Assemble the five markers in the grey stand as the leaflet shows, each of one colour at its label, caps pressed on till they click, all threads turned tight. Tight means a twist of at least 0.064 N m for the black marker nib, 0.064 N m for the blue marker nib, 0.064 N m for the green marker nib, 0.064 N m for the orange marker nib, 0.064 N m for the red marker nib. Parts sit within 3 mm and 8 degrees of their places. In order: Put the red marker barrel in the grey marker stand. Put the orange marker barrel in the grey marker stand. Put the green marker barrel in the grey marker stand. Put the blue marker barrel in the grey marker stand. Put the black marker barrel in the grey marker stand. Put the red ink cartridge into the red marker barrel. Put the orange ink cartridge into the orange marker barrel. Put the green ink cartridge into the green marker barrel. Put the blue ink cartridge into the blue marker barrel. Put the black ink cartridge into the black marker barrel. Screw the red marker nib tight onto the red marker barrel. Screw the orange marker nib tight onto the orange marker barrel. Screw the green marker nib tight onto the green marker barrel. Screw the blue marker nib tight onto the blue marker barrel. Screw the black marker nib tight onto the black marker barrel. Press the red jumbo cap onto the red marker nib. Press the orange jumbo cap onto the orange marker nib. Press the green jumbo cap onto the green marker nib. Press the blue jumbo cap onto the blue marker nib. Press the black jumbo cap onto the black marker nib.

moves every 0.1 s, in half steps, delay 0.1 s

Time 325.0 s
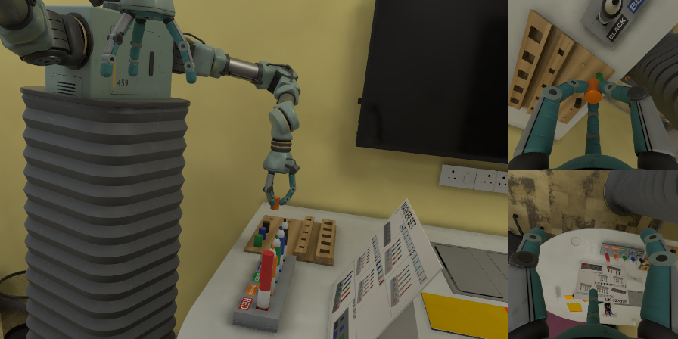C512 R448506448500600499554501584142t500418647i571541647m429541647e392469411 L520591558500600500441500419018t500517645i514492646m485491646e523507621

L490476376
L490476376
L488478376
L491476374
L490476376
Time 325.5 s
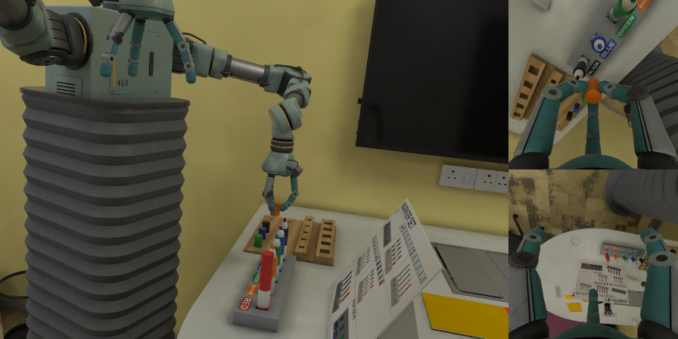C512 R448506448500600499554501584142t500418647i571541647m429541647e392469411 L518587529500600500441500419018t500517645i514492646m485491646e528508593

L490476376
L490478376
L490482376
L492492385
L492506398
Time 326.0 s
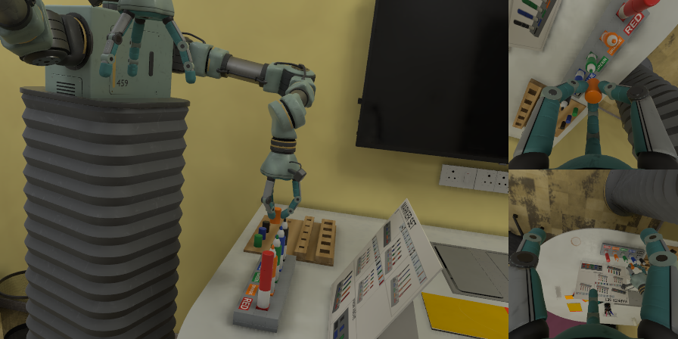C512 R448506448500600500554501584142t500418647i571541647m429541647e392469411 L516582500500600501441500419018t500517645i514492646m485491646e525507565

L493522429
L495532459
L498526485
hold
hold
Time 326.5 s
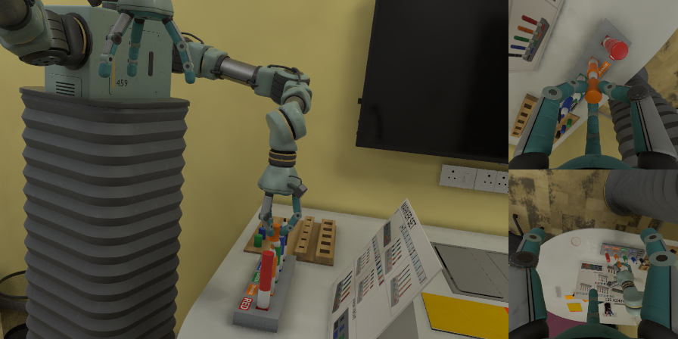C512 R448506448500600500554500584142t500418647i571541647m429541647e392469411 L515588486500600500441500419018t500517645i514492646m485491646e521510555

hold
hold
hold
hold
L500496506
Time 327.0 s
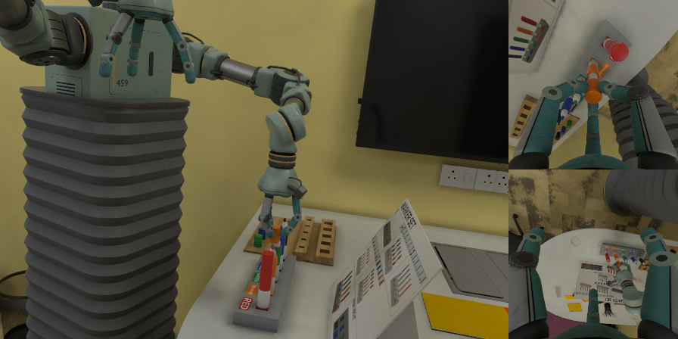C512 R448506448500600500554500584142t500418647i571541647m429541647e392469411 L515588486500600500441500419018t500517645i514492646m485491646e521511555

Lm530519476
L500496506
hold
L499498504
hold
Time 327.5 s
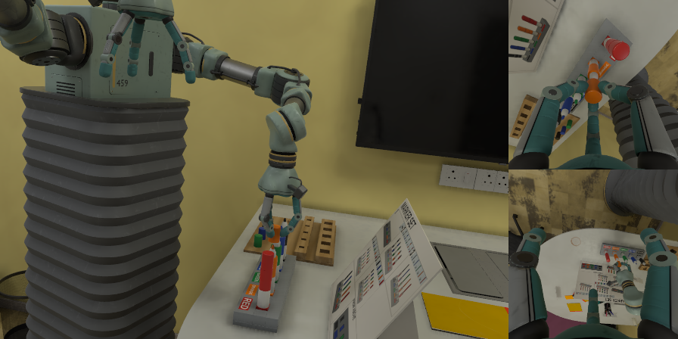C512 R448506448500600500554500584142t500418647i571541647m429541647e392469411 L516588487500600500441500419018t500517645i514492646m485491646e521510555

hold
L499502504502500501500
L499506504
L498518501501500502500
L498526501
L499532504
L499528504
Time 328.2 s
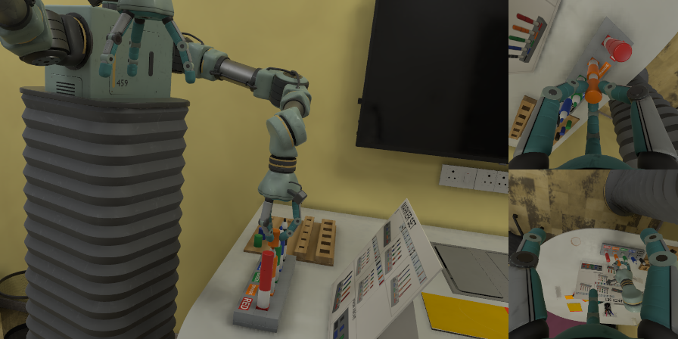C512 R448506448500600500554500584142t500418647i571541647m429541647e392469411 L515592487499600501441500419018t500517645i514492646m485491646e520513554

L499526504
L499524504
L499522504
L499518502
L499522504
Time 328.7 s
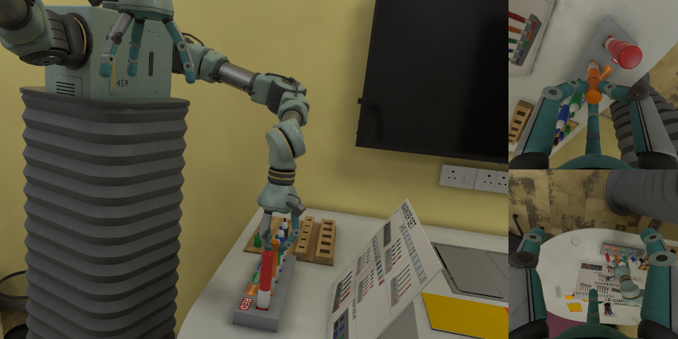C512 R447506448500600500554500584142t500418647i571541647m429541647e392469411 L516597487499600501441500419018t500517645i514492645m485491645e519516554

L498528506
L498530506m530517478
L498530506
L498528506502500501500
L498526508
